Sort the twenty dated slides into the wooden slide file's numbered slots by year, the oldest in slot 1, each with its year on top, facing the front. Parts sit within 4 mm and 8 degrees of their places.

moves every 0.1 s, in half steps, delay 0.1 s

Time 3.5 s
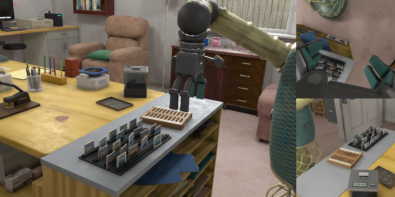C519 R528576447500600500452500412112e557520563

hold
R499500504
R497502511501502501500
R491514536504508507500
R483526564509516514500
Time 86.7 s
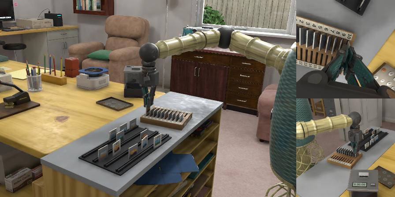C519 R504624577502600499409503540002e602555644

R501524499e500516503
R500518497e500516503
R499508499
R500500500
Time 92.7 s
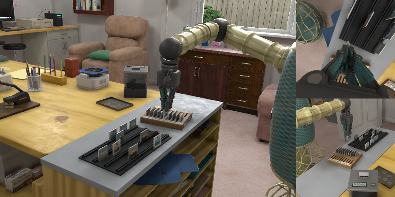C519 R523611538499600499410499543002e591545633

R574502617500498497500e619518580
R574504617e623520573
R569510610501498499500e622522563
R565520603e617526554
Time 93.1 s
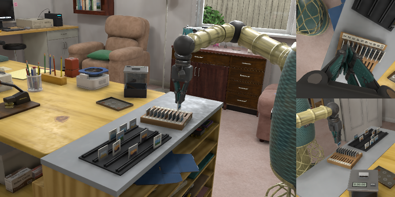C519 R540612563499600499409500542002e617548651

R549522579501498499500
R528516543
R509510514
hold
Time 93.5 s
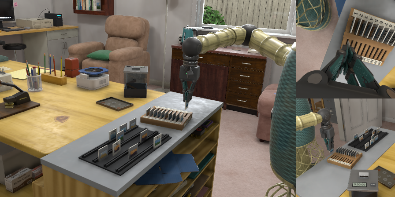C519 R549616577500600499409500541002e637553659

R500500500
hold
hold
R499508499
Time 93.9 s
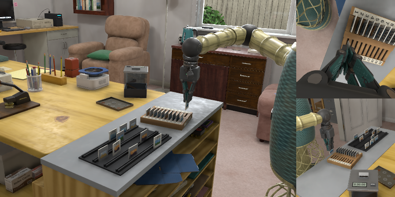C519 R549616577500600500409500541002e637553659

R497520497
R499532499
R500538497
R501538499
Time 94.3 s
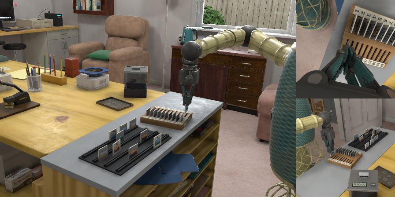C519 R549621577500600500409500541002e636554659

R500532500
R500524500e500516503
R499518499e500514503
R499512499e499508501
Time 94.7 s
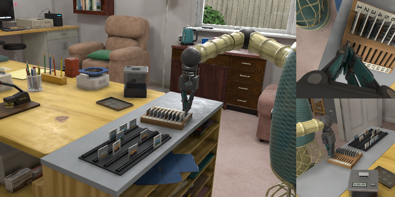C519 R549628577500600500409500541002e636557659

Re497506500
hold
hold
hold
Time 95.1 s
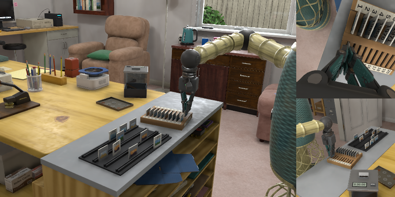C519 R549629577500600500409500541002e635559659

hold
R500502500500500500510
R500502500500500500504
R500496500
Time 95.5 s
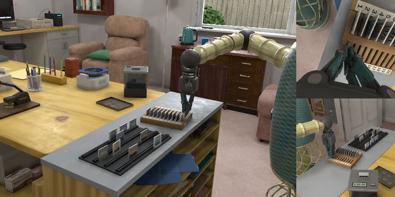C519 R549629577500600500409500541014e635559659

R501486499
R500468497
R497450494
R484448482
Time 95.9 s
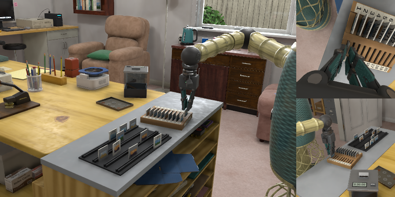C519 R549624577500600500409500541010e636557659

R465462458500502500500
R442482434500504500500
R423494410500506500500e384484448
R413498397500506500500e370490434
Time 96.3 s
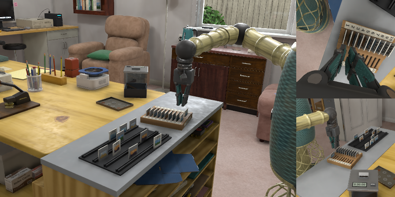C519 R539617566500600499409500542010e625551655

R411500393500506500500e372496428
R411500393500506500500e379494421
R411500396501506501500e388492415
R411500396500506503500e395498411
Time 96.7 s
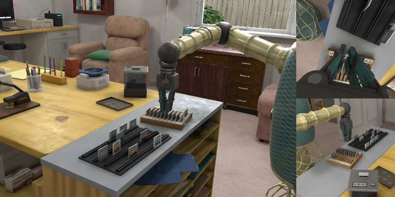C519 R520617544501600500411501546010e597549639

R410500395499506501500
R410502395499506501500
R410500395500506503500
R410500395500506503500e418506392
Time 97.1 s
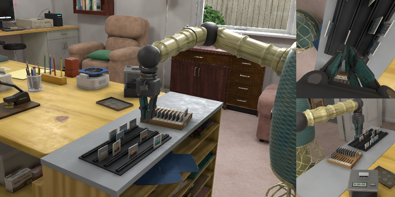C519 R500617521501600500414501550010e575548619

R410500395500506503500e424514389
R411504396500506503500
R408506393500506503500
R414516402500506503500
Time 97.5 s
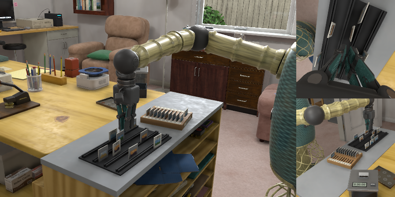C519 R480618499501600500416501554010e558550594

R426528416500506503500
R448530442
R472522468
R490510490
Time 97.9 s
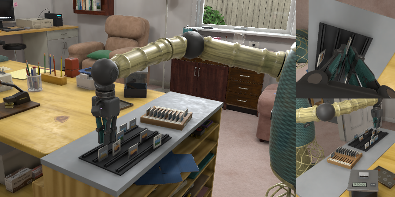C519 R466623482501600501418501557010e548555571

hold
hold
R499500501
hold
R497506500499502501500
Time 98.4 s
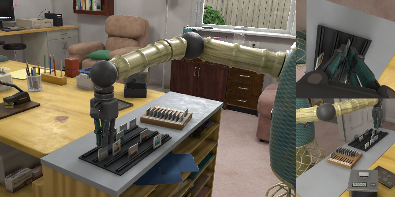C519 R466624482500600500418500557010e547556569

R497516500
R497522500
R499524499
R499520499
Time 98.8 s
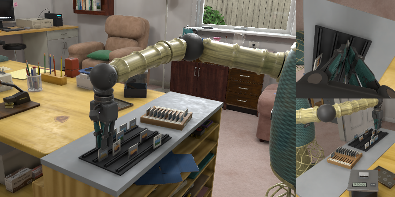C519 R465627482500600500418500557010e547557569

hold
hold
hold
hold
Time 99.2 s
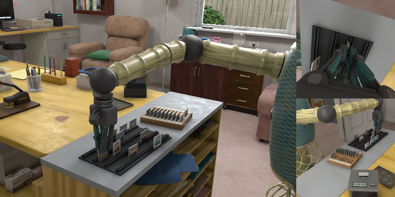C519 R465629482500600500418500557010e547559569

R500500500500502500490
hold
hold
hold
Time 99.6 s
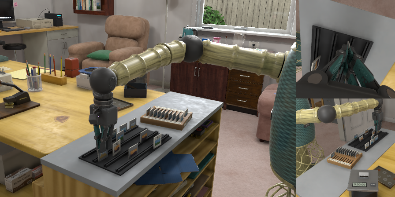C519 R465629482499600500419500558002e547559569

R500498500
R500490500
R501478499
R501454499
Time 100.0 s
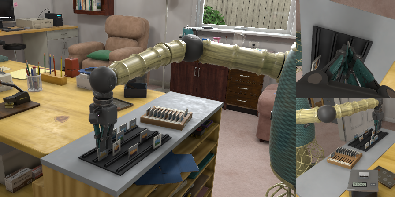C519 R465628482499600500419500558002e547558569

R501432501
R502428504500502500500
R509438508499508499500
R523464528499524499500
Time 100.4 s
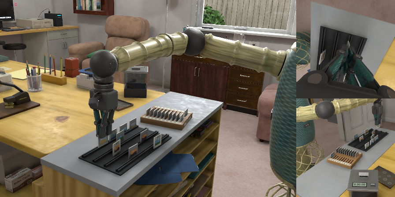C519 R465615482499600499419500559002e548551570

R541486553501544499500
R563498579500568497500
R577498596499586499500e552476613
R585498608499594499500
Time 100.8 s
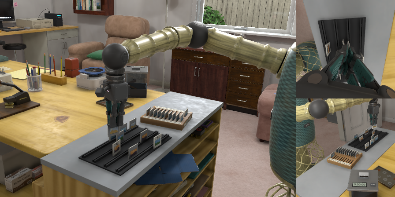C519 R476611495499600500449500586002e554545582

R586500610498594496500
R588500608500596494500
R587500605501596496500
R586500610501598496500e587466594
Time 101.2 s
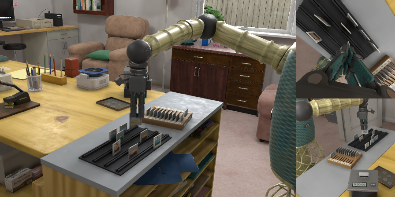C519 R495611518500600499517501599002e569538607

R588500611501598496500e594472592
R588500611501598496500e600472587
R588500608501596496500e605472581
R586498607501596496500e611474575
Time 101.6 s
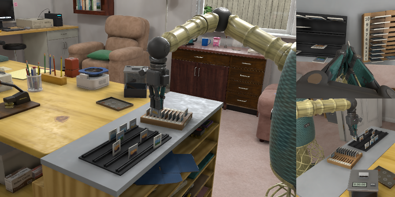C519 R514611541501600499578500563002e590532627

R588500608501598496500e616478569
R586502607503594497500e616484564
R580504601503590497500e613490555
R567514586501578496500e594498543
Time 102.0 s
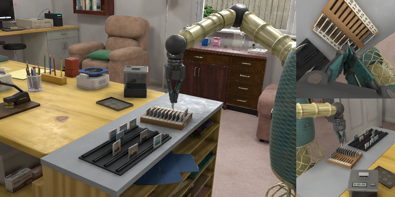C519 R533612564501600499600499497002e615527642

R553522567501560496500e572506532
R529520539503534497500
R512514517501514499500
R503506503501506499500
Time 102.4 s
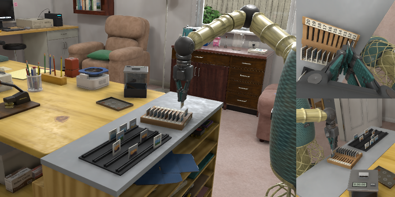C519 R542616576502600498592497461002e631528650

hold
hold
R499514499500498500500
R498528496
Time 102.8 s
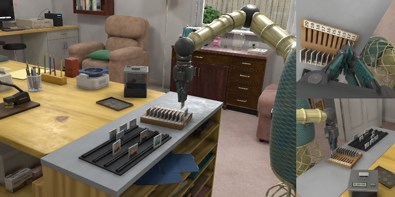C519 R543616576503600499591497459002e632528650

R498538496500498500500
R500538497
R501534499
R501530499
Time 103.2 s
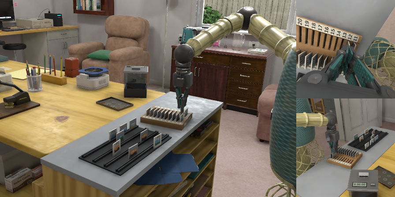C519 R543624576503600499592497460002e629530650

R500524500
R501518499e499512504
Re499512504
R500502500
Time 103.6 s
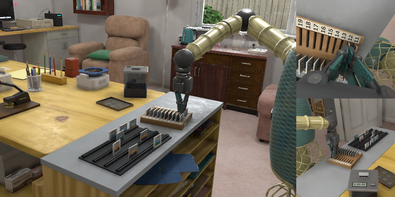C519 R543629575503600499592497460002e628533650

hold
hold
R500502500500500500510
R500502500500500500504
R500500500
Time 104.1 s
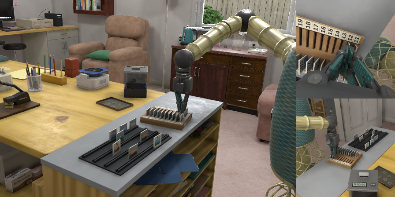C519 R543629575503600499592497460008e628534650

R500490500
R500478500
R497460497
R491446492
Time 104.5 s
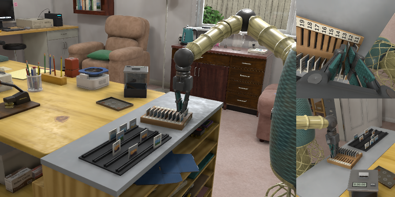C519 R543627576503600499592497460010e628533650

R468452478501502501500
R441470463501506501500
R411488446500508500500e410488453
R392498433500510500500e391496440
